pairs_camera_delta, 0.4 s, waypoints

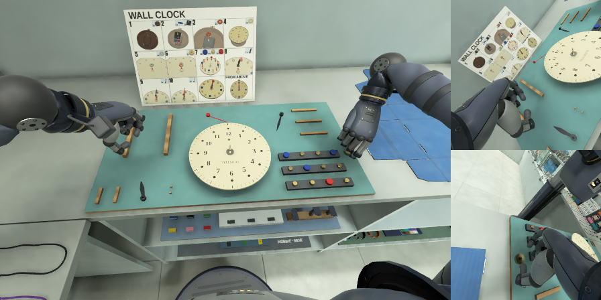R 370 -5 603, 0 60 80, -43 72 -54, 24, tips 17 20 107, 17 74 108, 7 44 74, -10 40 66, -22 39 60. L -220 -19 486, 0 60 80, -36 75 -56, 11, tips 17 -29 107, 18 -65 108, 7 -44 74, -10 -41 66, -21 -39 60. Camera 518, 0 -60 -80

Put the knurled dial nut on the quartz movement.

R: position x=+0 y=+9 z=+14 rotation rx=+0.2 ry=+0.8 rz=+1.2 grip=-9 thumb thumb_x=+0 thumb_y=+6 thumb_z=-1 index index_x=+0 index_y=-6 index_z=-1 middle middle_x=+0 middle_y=+0 middle_z=+0 little little_x=+0 little_y=+0 little_z=-1 | L: position x=+0 y=+0 z=+0 grip=-1 thumb thumb_x=+1 thumb_y=+0 thumb_z=+0 index index_x=+0 index_y=+0 index_z=+0 middle middle_x=+0 middle_y=+0 middle_z=+0 ring ring_x=+0 ring_y=+0 ring_z=+0 little little_x=+0 little_y=+0 little_z=+0
